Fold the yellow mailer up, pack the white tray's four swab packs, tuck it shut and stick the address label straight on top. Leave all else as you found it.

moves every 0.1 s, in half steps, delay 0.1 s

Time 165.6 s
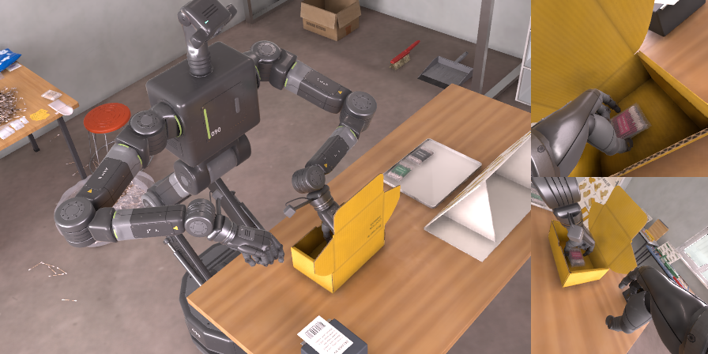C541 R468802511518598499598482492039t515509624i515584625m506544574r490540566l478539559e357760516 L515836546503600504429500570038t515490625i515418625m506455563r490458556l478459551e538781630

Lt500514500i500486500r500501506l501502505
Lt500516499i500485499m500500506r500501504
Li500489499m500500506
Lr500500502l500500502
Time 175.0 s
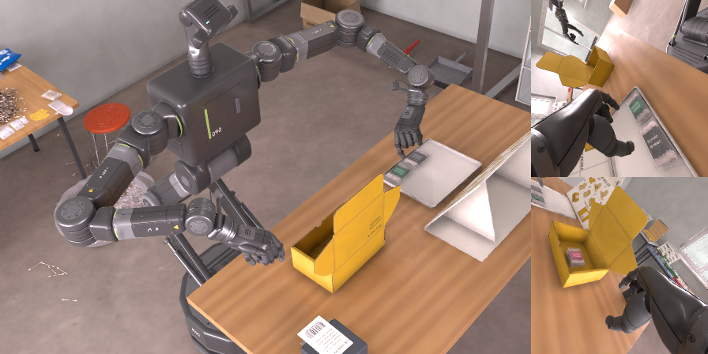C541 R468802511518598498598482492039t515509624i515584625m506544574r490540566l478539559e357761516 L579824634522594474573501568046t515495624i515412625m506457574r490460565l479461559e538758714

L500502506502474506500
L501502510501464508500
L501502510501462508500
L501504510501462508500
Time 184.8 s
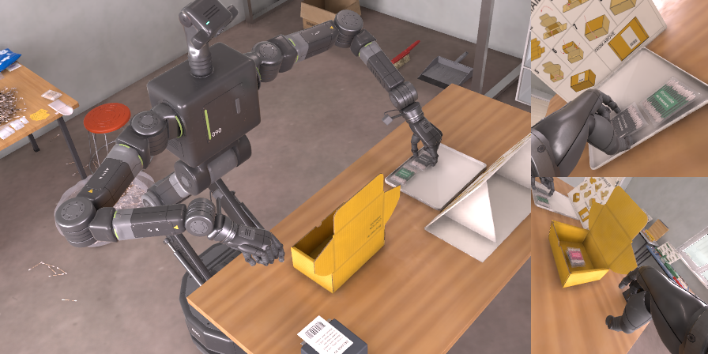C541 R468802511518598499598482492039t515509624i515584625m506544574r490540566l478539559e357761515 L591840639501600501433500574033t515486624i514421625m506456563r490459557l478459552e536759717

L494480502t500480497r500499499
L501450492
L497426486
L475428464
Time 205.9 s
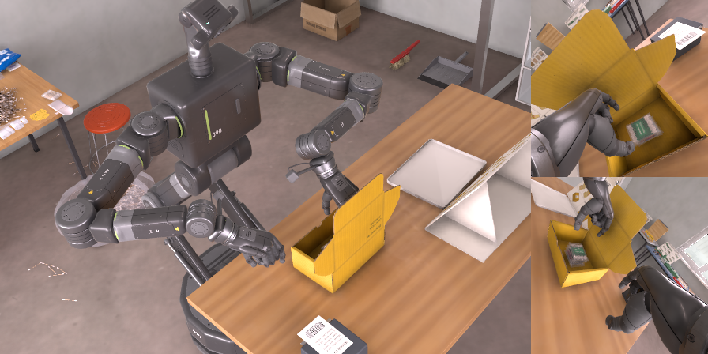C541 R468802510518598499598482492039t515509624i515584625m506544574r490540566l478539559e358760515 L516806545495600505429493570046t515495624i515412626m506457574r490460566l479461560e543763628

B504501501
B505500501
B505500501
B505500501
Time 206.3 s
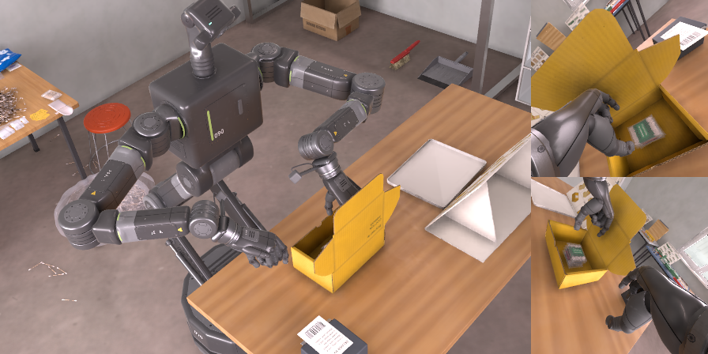C541 R470802509518598499598482492039t515509624i515584625m506544574r490540566l478539559e360760513 L518806544495600505429493570046t515495624i515412626m506457574r490460566l479461560e544763627

B505500501
B505500501
B505501501
B505501501
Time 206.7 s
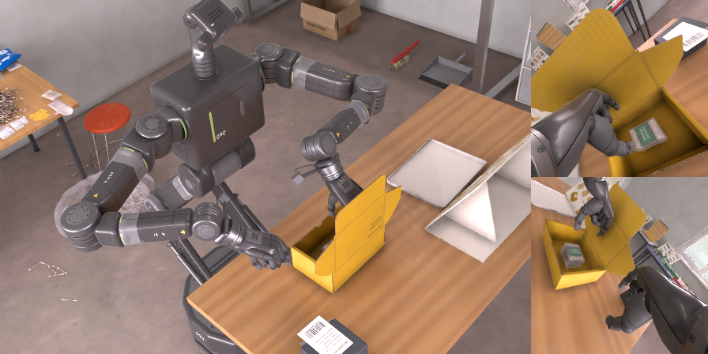C541 R472802507518598499598482492039t515509624i515584625m506544574r490540566l478539559e362760512 L520806543495600505429493570046t515495624i515412626m506457574r490460566l479461560e546763626

B504500501
B503500501
B502500501
hold
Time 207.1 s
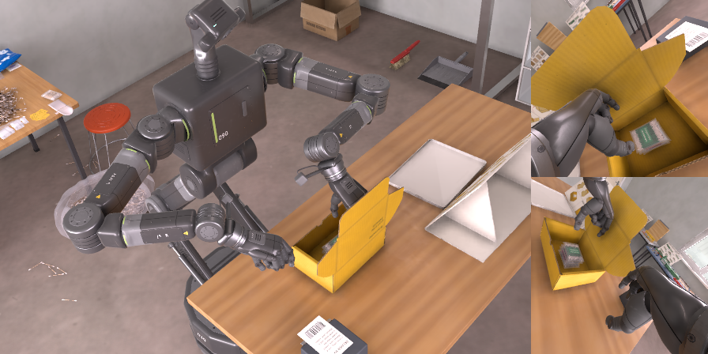C541 R474802506518598499598482493039t515509624i515584625m506544574r490540566l478539559e364760510 L522806542495600505429493570046t515495624i515412626m506457574r490460566l479461560e547763626

B501500500
Li501500499
hold
hold
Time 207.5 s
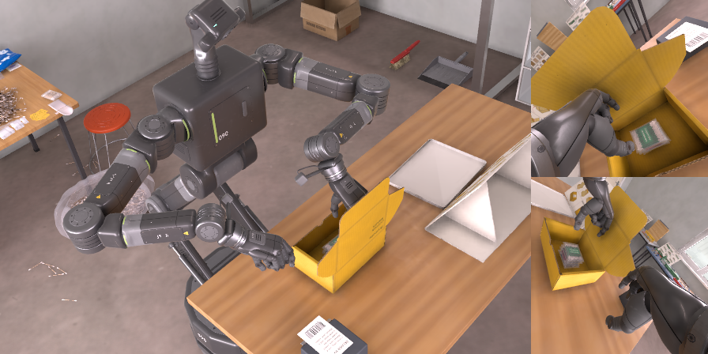C541 R474802506518598499598482493039t515509624i515584625m506544574r490540566l478539559e364760510 L522806542495600505429493570046t515495624i515412625m506457574r490460566l479461560e547763625

hold
Li499500501
Lt500501500i500498501m500500502
Lt500506501i501493501m499498517r500502510l501501503
Lt500512500i502488500m498481539r498493535l501501520
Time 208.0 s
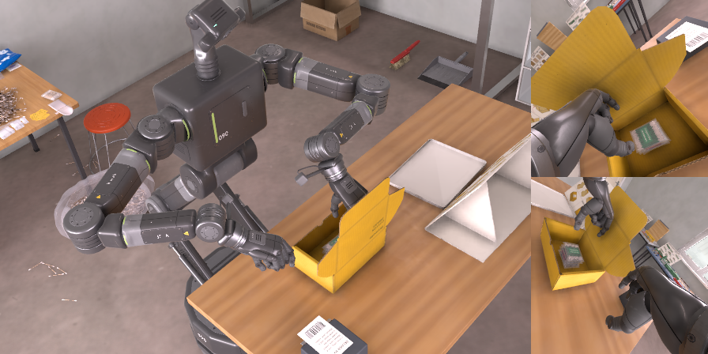C541 R474802506518598499598482493039t515509624i515584625m506544574r490540566l478539559e364760510 L522806542495600505429493570046t515495624i515411626m506457575r490460566l479461560e547763625

Lt500514499i504489500m498448546r496463553l498482543
Lt500511498i502490498m499446531r496437542l491448542
Li504494499m500459510r498450519l491438520
Lm500478499r502475501l496459500
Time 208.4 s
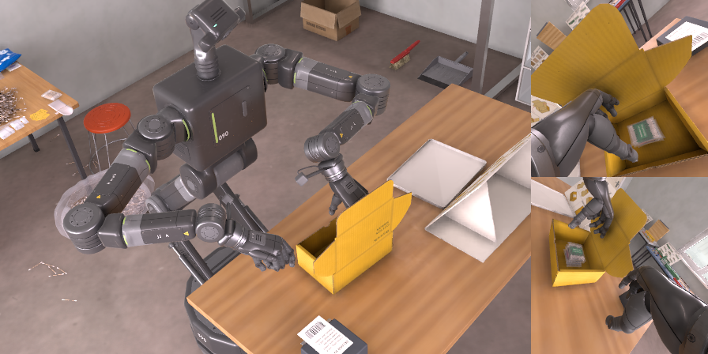C541 R474802506518598499598482493039t515509624i515584625m506544574r490540566l478539559e364760510 L522806542495600505429493570090t515511624i519398625m504413626r486426621l476442605e547763625

Lm500488498r501487498l501483495
Li500499500m500495499l501494497
Lm500499500r500494499l500495497
Lm500501500
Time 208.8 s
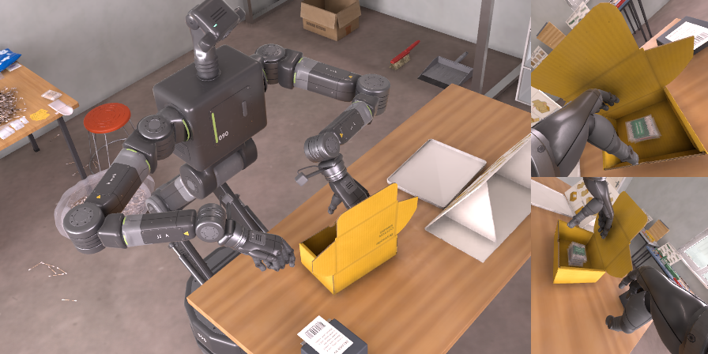C541 R474802506518598499598482493039t515509624i515584625m506544574r490540566l478539559e364760510 L522806542495600505429493570096t515513623i521394624m504391625r487395622l472399604e547763625

Rt500498500i500503500m500500502 Lm500502500l500498499
Rt500493501i501509501m499502517r500499509l500500502
Rt500485501i503515501m498521540r498507535l502497519
Rt500482499i505514500m498544544r497539553l498517543
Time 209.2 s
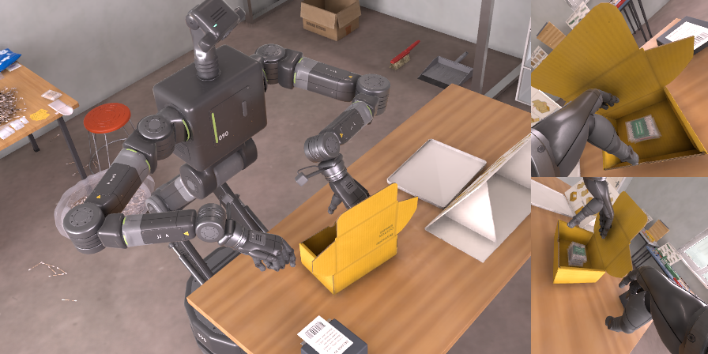C541 R474802506518598499598482493044t515507624i516588626m506543580r490539568l478539560e364760510 L522806542495600505429493570096t515513623i521394624m504393625r487393622l472396602e547763625

Rt500486498i504511498m499553531r496558543l493553543
Rt500493498m500541510r499556518l490562522
Ri501504499m500522501r501526502l495541500
Rr501514498l500516495
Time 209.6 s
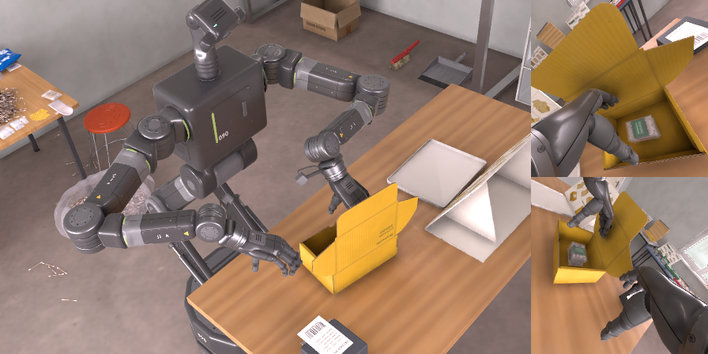C541 R474802506518598499598482493096t515488623i520604625m504597626r487593624l472585610e364760510 L522806542495600505429493570096t515513623i521394624m504393625r487393622l472396602e547763625

Rl501508496
Rm500501500 L509508511493502491500
Rl500503498 L522520522481504482500
L528526530476506478500
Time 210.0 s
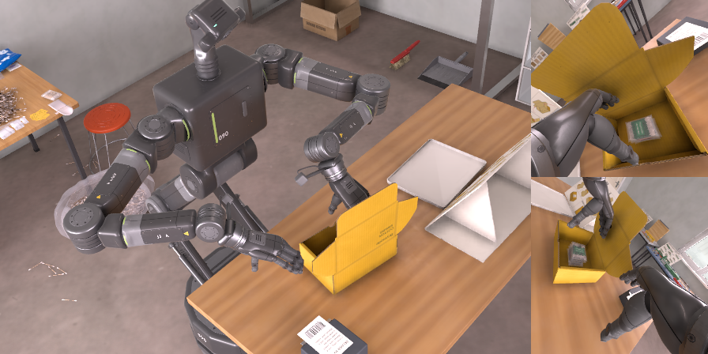C541 R474802506518598499598482493096t515488623i521605625m504606625r487607622l472603603e364760510 L523806542498600503429496570096t515513623i521394624m504393625r487393622l472396602e548764626

L528528530476508478500
L524540526478508478500
L516550521479510480500
L504544522485506487500
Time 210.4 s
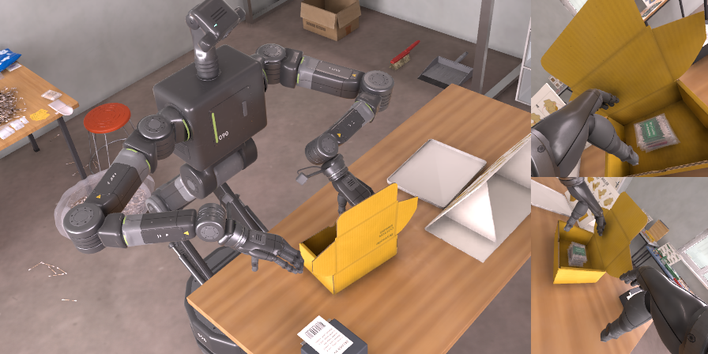C541 R474802506518598499598482493096t515488623i521605625m504606625r487607622l472601604e364760510 L529813547513598485434520572096t515513623i521394624m504393625r487393622l472396602e552770638

L492530525491500491500e500520520
L482514527494496496500e498512506
L476504528498492498500e496510496
L474500528500490500500
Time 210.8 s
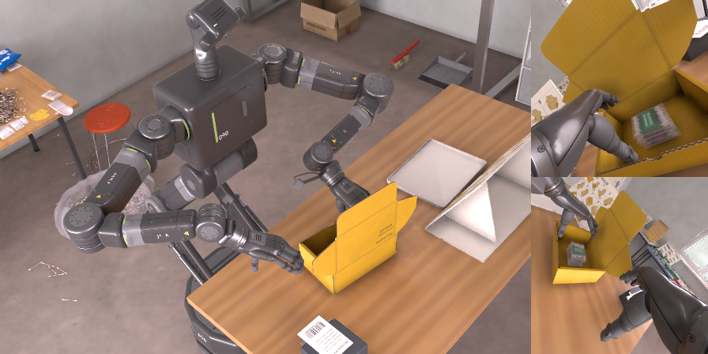C541 R474802506518598499598482493096t515488623i521605625m504606625r487607622l472601604e364760510 L528820551521595477437531571096t515512623i521394624m504393625r487393622l472396602e552775643

L474498526500492500500
L485490517500494500500
L496478506
L506460506496500498500
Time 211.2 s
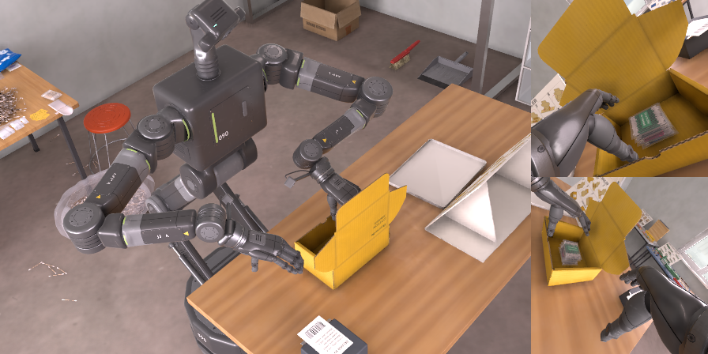C541 R474802506518598499598482493096t515488623i521605625m504606625r487607622l472601604e364760510 L524820556522595478433531567096t515512623i521394624m504393625r487393622l472396602e551777641

L513442513492500493500e511470513
L517434517491500491500e513466515
L515434517491500489500e513468515
L509456513494500494500
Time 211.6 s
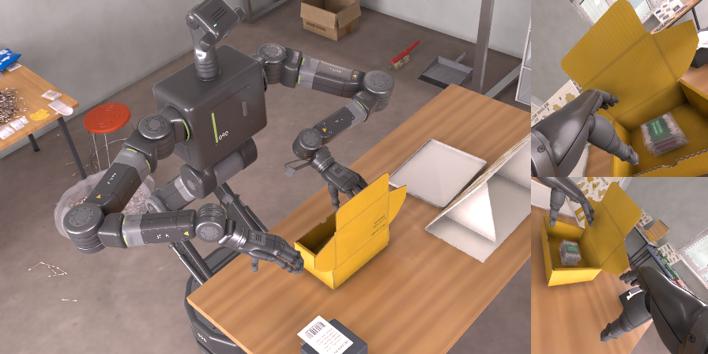C541 R474802506518598499598482493096t515488623i521605625m504606625r487607622l472601604e364760510 L526809558526593474434537566096t515512623i521394624m504393625r487393622l472396602e553772643

hold
L502496502
hold
hold
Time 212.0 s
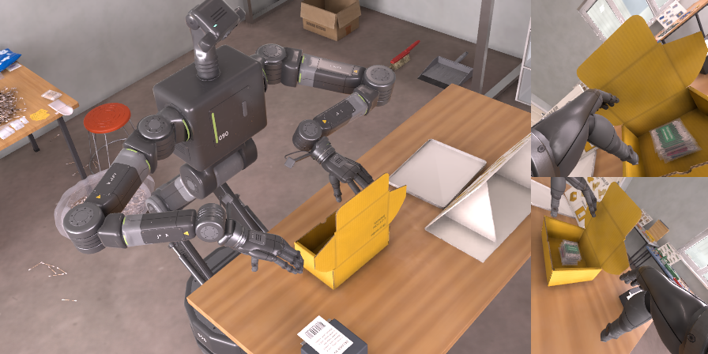C541 R474802506518598499598482493096t515488623i521605625m504606625r487607622l472601604e364761510 L527804559529592472435540565096t515512623i521394624m504393625r487393622l472396602e554769645

hold
R500498500505512492500t500509502i500495501m500496500r500495500l500495503 L521498534491508493500t500496501i500504501m500505500r500504500l500503502
R500498498511524487500t500515502i500490501m500490500r500490500l500490504 L543498566485516489500t500490501i500510501m500511500r500510500l500507504
R500496502513530485500t500515501i500490500m500488500r500489500l500489504 L554496582481518488500t500488501i500512501m500513500r500512500l500508504e512490657
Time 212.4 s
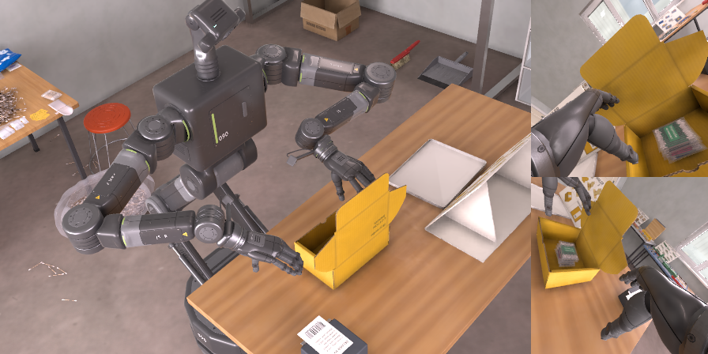C541 R474803505521598500597479486095t515493624i521600626m504604625r488604622l472598606e363761510 L530804562530589467439545565096t515510624i521397625m504396625r487396622l472397603e555769649

R498496500513530483500t500511500i500493499m500488500r500489500l500492503 L554496578479514492500t500487500i500512500m500513500r500512500l501509504e496486654
R498500498513530483500t500508499i500492499m500488500r500488500l500495501 L549498562478506498500t500488500i500511500m500512500r500512500l501509503e486492629
R498502496513530483500t500504500i500496500m500495500r500495500 L545500546478498504500t500489500i500505500m500503500r500507500e480498597
R498500494515530483500t500503500i500495500m500495500r500495500l500499500 L536498529479492510500t500498500i500501500m500501500r500501500l500505501
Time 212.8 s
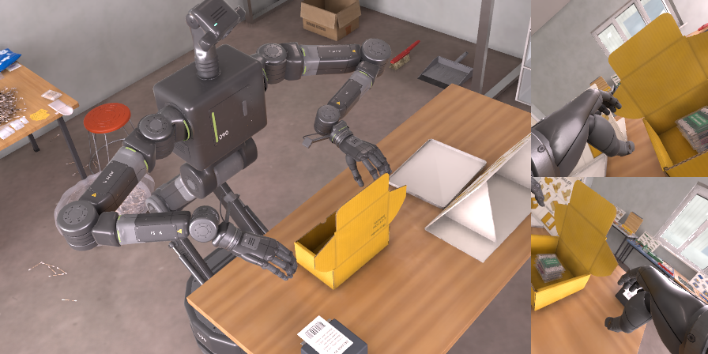C541 R475802506533594504588471463066t515508624i521588625m504588625r488588622l473587609e359761513 L541803577531582452446557562065t515494624i521413625m504413625r487412622l473410608e555767680

R498500494515530483500t500504500i500498500m500499500r500497500 L531498516481486517500t500495500i500502500m500502500r500502500
R498500496513530485500t500515499i500493500m500496499 L525500510482484519500t501481498i500511500m500507500
R500500498513530485500t500501500i500499500m500499500 L523500508484482519500t499500500i500502500m500502500
R500500498513530483500t500496500i500499500 L524500506484482519500t499506500m500501500
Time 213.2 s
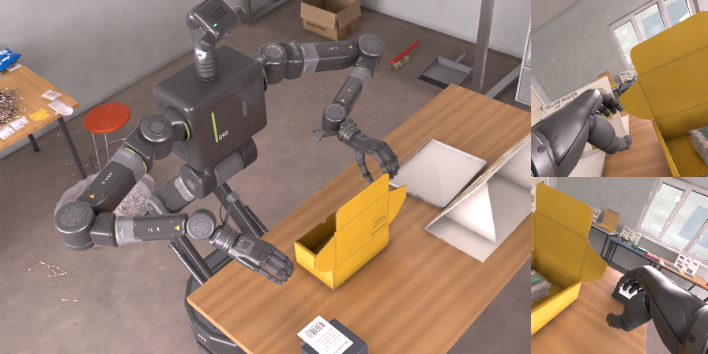C541 R475802504545589505574466442052t515517624i521583625m504584625r488585622l472587609e356763514 L547803580527578443434558548047t516481624i521420626m504417625r487415622l473413609e552768690

R500500498513530483500t500492500i500501500 L524500506484482519500m500499500
R500500498515530483500 L522500506484482519500t500504500
R500500498515530483500 L522498506482482519500
R500500498513530485500 L522498506482482519500
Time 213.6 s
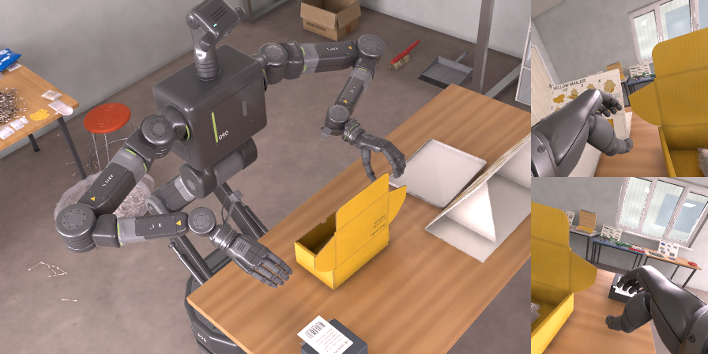C541 R475802504557582503554465424060t515510624i521584625m504585625r488585622l472587609e356765515 L552803581524575438420552532059t515490624i521416625m504416625r487415622l473413609e552769691

R500500498513530485500 L521500508484482519500
R500498498513530483500 L522500506484482521500e500500500
R500500498513530483500 L522500506484482519500e502498498
R500500496513530483500 L522500506484482519500
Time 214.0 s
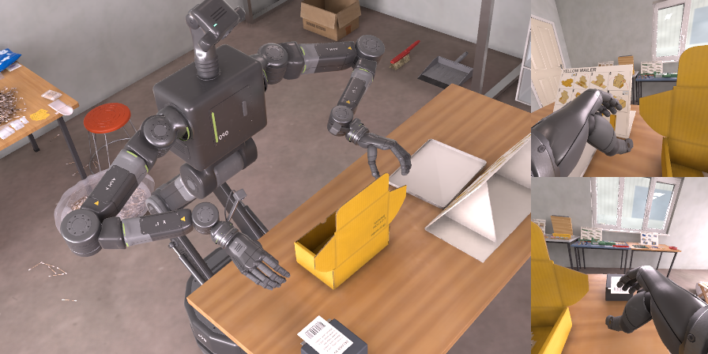C541 R475802503566575497532468411060t515509624i521584625m504585625r488585622l472587609e357770515 L557803582522570432410542515060t515491624i521416625m504416625r487415622l473413609e551770691

R502502498515530483500e521520494 L522500506484482519500
R500500500515530485500 L522498506484482519500
R500500500513530485500 L522500506482482519500
R500502498513528485500 L522502506484482519500
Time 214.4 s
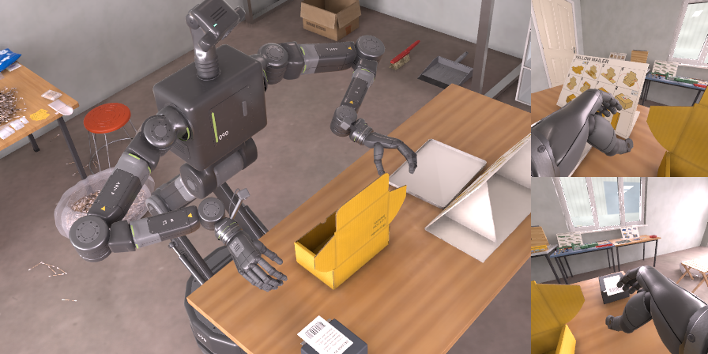C541 R476802502573567489507476403060t515509624i521584625m504585625r488585622l472587609e362774514 L561802583522564427405530498060t515491624i521416625m504416625r487415622l473413609e551770691

R502500498513530483500 L522500506484482519500
R502502498513530483500 L520498504484484519500
R502502500513530483500 L522500502484482519500
R504500496513530485500 L527500494484484519500
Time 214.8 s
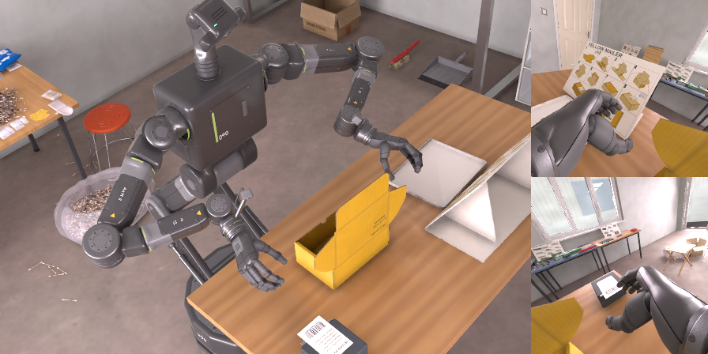C541 R476802501578559479483486402060t515509624i521584625m504585625r488585622l472587609e368782513 L566803583522559422403515483060t515491624i521416625m504416625r487415622l473413609e551772691

R511500493513530485500 L531502484485486517500
R528504478511524487500 L536504471489488511500
R545508463509518491500e556524496 L537506459493490509500e511508459
R554506454504510494500e557514494 L536504451e512506453
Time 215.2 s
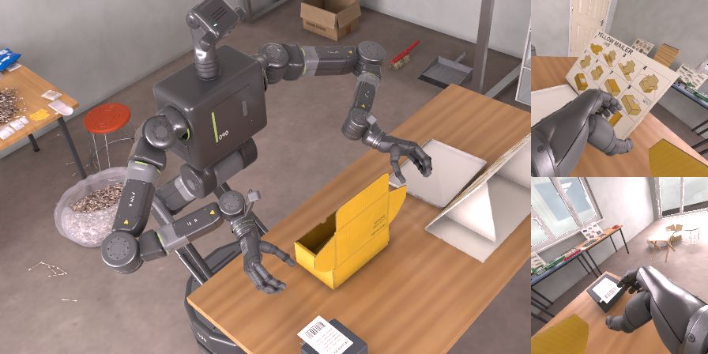C541 R481803498578554468464498407060t515509624i521584625m504585625r488585622l472587609e377789514 L573804579524554419404502472060t515491624i521416625m504416625r487415622l473413609e552774688

R554506456502504498500e546508496 L532502452e509506457
R532502472 L520500470
R511498491
hold
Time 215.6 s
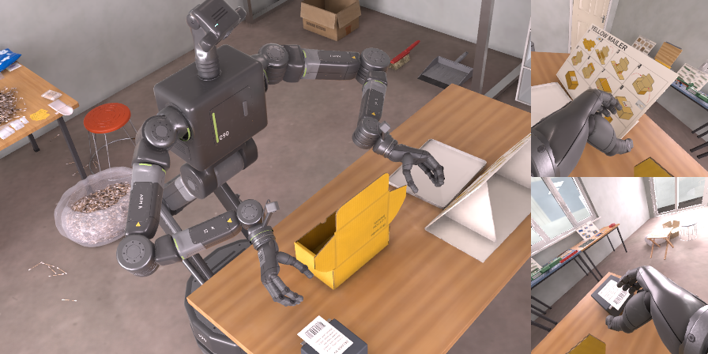C541 R490804490578553467461500408060t515509624i521584625m504585625r488585622l472587609e387792513 L579805570525554419404500471060t515491624i521416625m504416625r487415622l473413609e553775679

hold
hold
hold
L498500498
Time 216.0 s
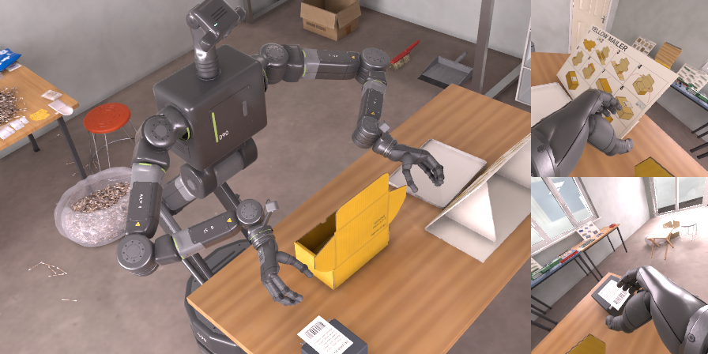C541 R490804490578553467461500408060t515509624i521584625m504585625r488585622l472587609e387792513 L579804571525553419404500471060t515491624i521416625m504416625r487415622l473413609e553775679

R498500500
hold
R498498500
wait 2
R516496503 L495496484
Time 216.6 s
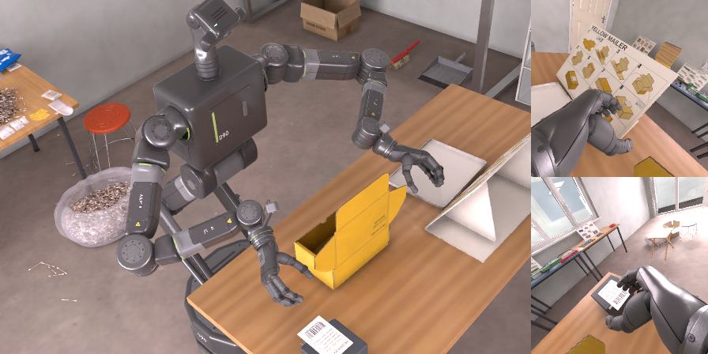C541 R490805490578553467461500408060t515509624i521584625m504585625r488585622l472587609e387792513 L579805570525553419404500471060t515491624i521416625m504416625r487415622l473413609e553775679

R531498508 L488496469
R522500522 L477498480
R501498534 L468498501
R487496539 L463498517498500500500
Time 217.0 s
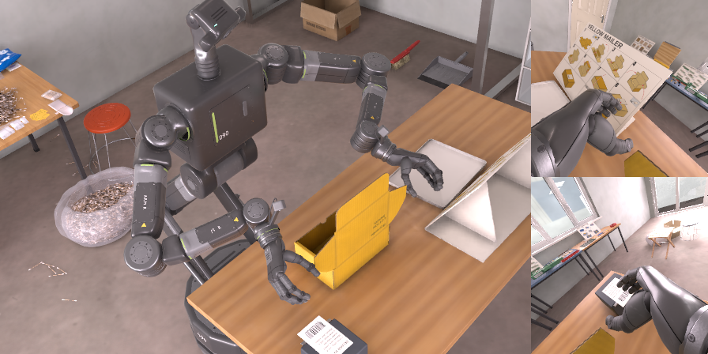C541 R494805492578553467461500408060t515509624i521584625m504585625r488585622l472587609e392793513 L577805566525554419404500471060t515491624i521416625m504416625r487415622l473413609e554777674

R481496533 L468496522
R488498527t500497500 L473498514
R494498522t501495500e504500500 L478498504t501505500e502498498
R500500526e510502501 L474500500t502507500e502498494
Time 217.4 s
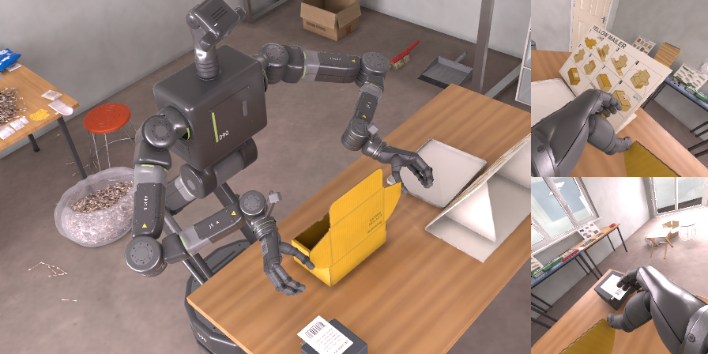C541 R491804498578553467461500408056t514514624i521584625m504585625r488585622l472587609e391795514 L571804570525553419404500471055t514486624i521416625m504416625r487415622l473413609e553777677

R501500532t501491500 L466498501t502510500
R503500540t501487501 L458498501t502513500
R507500545t501482501 L454500496t502518501
R509502541t501483500 L456502493t501517500
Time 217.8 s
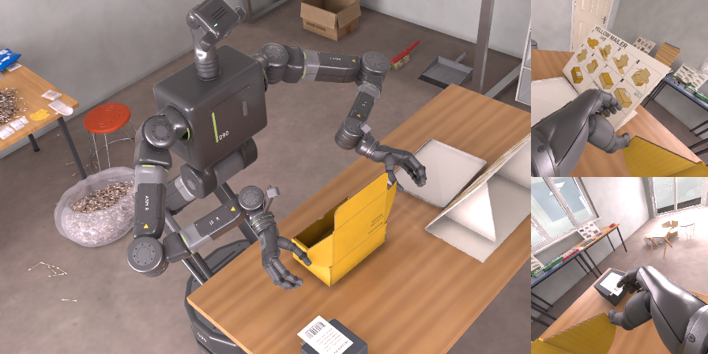C541 R490804504578553467461500408052t515517624i521584625m504585625r488585622l472587609e392796515 L566804571525553419404500471052t515483624i521416625m504416625r487415622l473413609e553777677

R509502535 L462502493
R506500521 L476500494
Rt500497499
R500498502t500500499 Lt501500500
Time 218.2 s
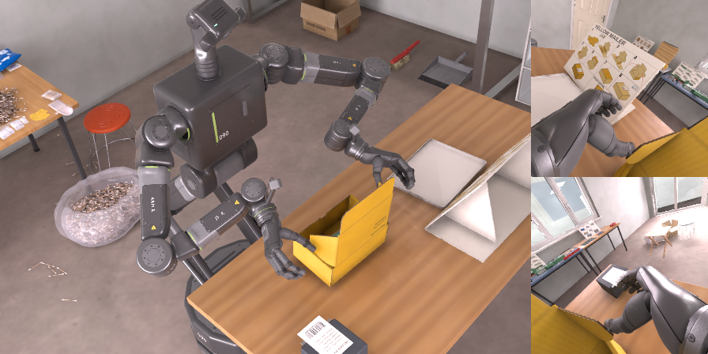C541 R492805510578553467461500408067t515503625i521584625m504585625r488585622l472587609e397799516 L559805570524553419404500471067t516497624i521416625m504416625r487415622l473413609e553780673

Rt500501500 Lt500499500
Rt500502500 Lt500497500
Rt500503500 Lt500497500
Rt500503500 Lt500497500
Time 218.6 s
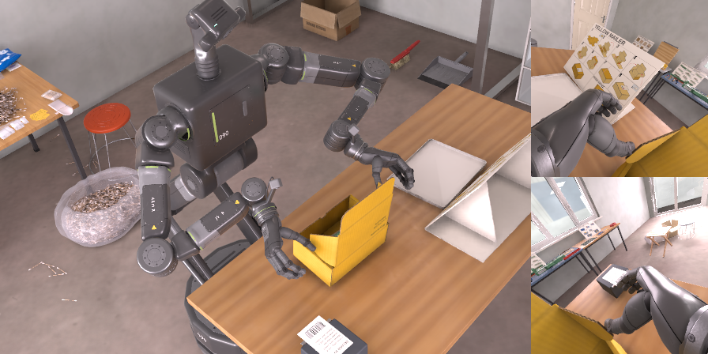C541 R492804510578553467461500408065t515504624i521584625m504585625r488585622l472587609e397799517 L558805570524553419404500471065t516496624i521416625m504416625r487415622l473413609e553780673

Rt500503500 Lt500497500
hold
Rt500501500 Lt499498500
Rt500501500
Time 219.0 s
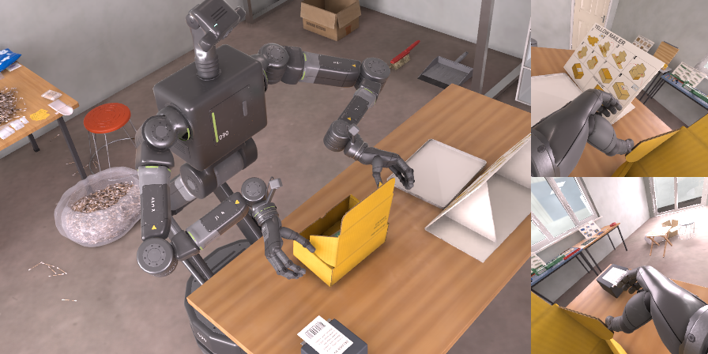C541 R492804510578553467461500408061t515509624i521584625m504585625r488585622l472587609e397799516 L558804570524553419404500471060t516491624i521416625m504416625r487415622l473413609e553780673

R502498506500496500500t499500500 L494498498500504500500
R509498519500486500500t499500500 L484498495500514500500
R512498521500478500500e485488491 L481498492500524500500
R511498513500472500500t500499500e471478488 L487498491500528500500t500502500
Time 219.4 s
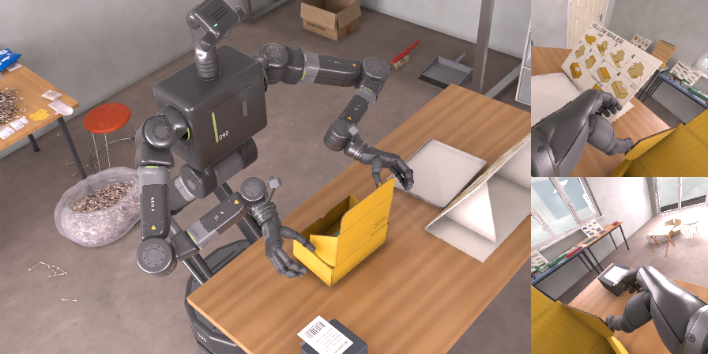C541 R493804512580553471466500406059t515510624i521584625m504585625r488585622l472587609e396799516 L557804570521553418403500476058t515489624i521416625m504416625r487415622l473413609e553780674

R512498505498470500500e461476487 L493498487500530500500
R512498505500468500500t501498500e461476489 L493498485500532498500
R514498505500468500500e463474489 L493498485500532500500t501503500
R514498503500470500500t501497500 L495498488500530500500
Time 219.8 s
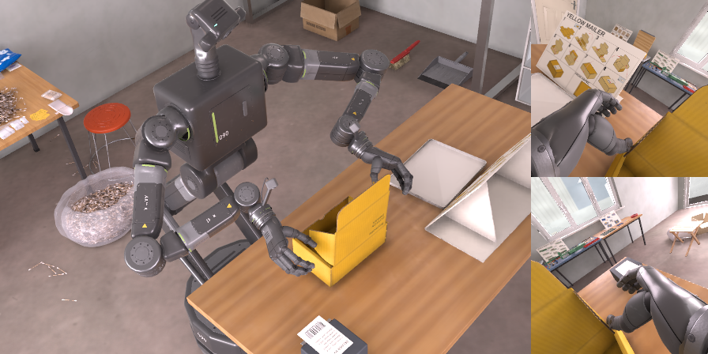C541 R496805515584553489487500401059t514511624i521584625m504585625r488585622l472587609e389794514 L554805567502553415400500497058t514489624i521416625m504416625r487415622l473413609e553776680

R514498503500468500500 L493498485500532500500
R518498505500466500500 L491498483500534500500
R519498508500466500500t501496501 L489496481500534500500t502504500
R519498508500466500500t502496501 L490498479500534500500
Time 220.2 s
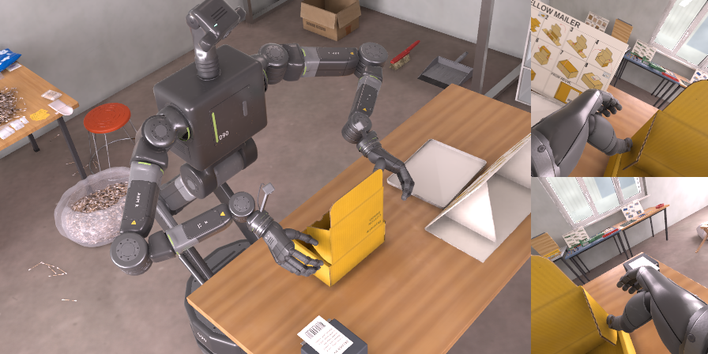C541 R499805516584554509510500401058t514511624i521584625m504585625r488585622l472587609e383789512 L552805564482553417402500521058t514489624i521416625m504416625r487415622l473413609e553773685

R519498508500466500500 L490498479500534500500
R519498508500466500500t502496500 L490498479500534500500t503504500
R523498508500464498500e503470488 L488496477500536500500
R527498508500464500500e511466485 L484496473500536500500
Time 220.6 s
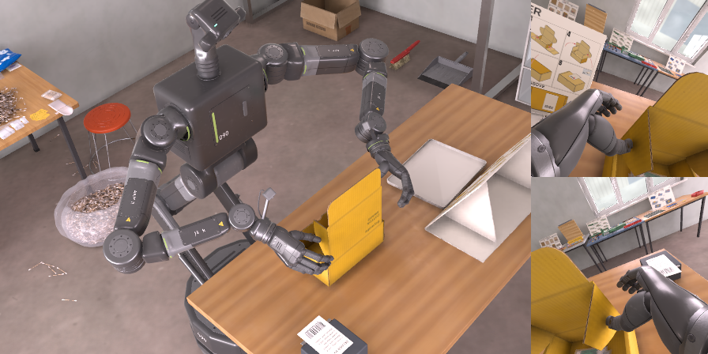C541 R504805519579554529535500406061t514509625i521584625m504585625r488585622l472587609e380784510 L550805560462553425411500545060t514491624i521416625m504416625r487415622l473413609e554769684

R529498510502466500500t503499500e521466484 L482498473500534500500
R529498512502468500500e527464484 L482498471498532502500t503501501
R527498510500472500500 L488496471498528500500
R532496507500478500500t502501500 L493494467500520500500t503499501
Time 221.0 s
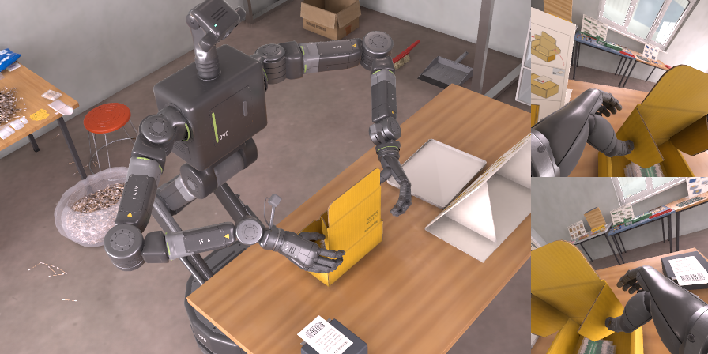C541 R510805521569553549558501418063t515507625i521584625m504585625r488585622l472587609e384777507 L546805554443553437425500567063t515494624i521416625m504416625r487415622l473413609e557757675

R530498506500486500500t502502499 L492498471502512500500t502498500
R519498516 L483500485502506500500
R506498525 L476500498t501498500
R502498530t500501500 L470500504t501498500
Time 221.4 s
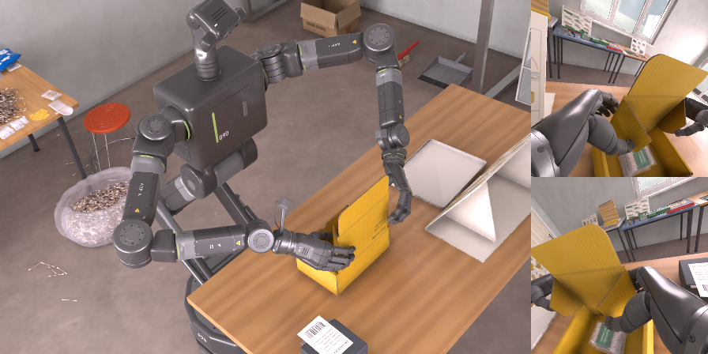C541 R515805523563553557567500426061t516508624i521584625m504585625r488585622l472587609e391772505 L544805548436553444433499575061t516492625i521416625m504416625r487415622l473413609e557745664

R502498528t499503500 L472496504
R501498518 L484498501t501498500
Rt499504501 Lt500498500
Ri501500500 L498498500
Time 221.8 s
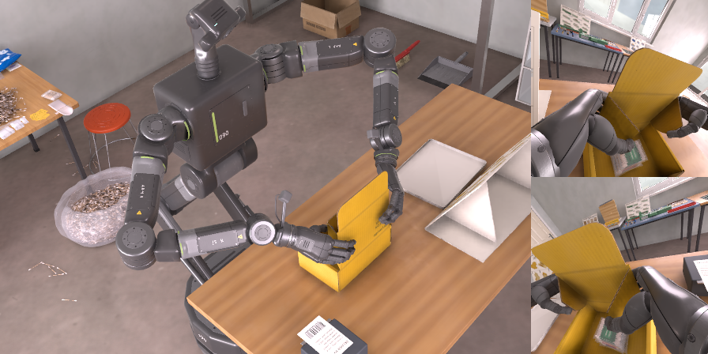C541 R516805528563553557567501426063t516507624i521584625m504585626r488585622l472587609e391775506 L539805549437553444433499575061t516491625i521416625m504416625r487415622l473413609e558751666

hold
Rt499503500
Rt499509500i500496500m500498500l500495500
R498496502t500517499i499492500m500495499r500498500 L498496502t499498499
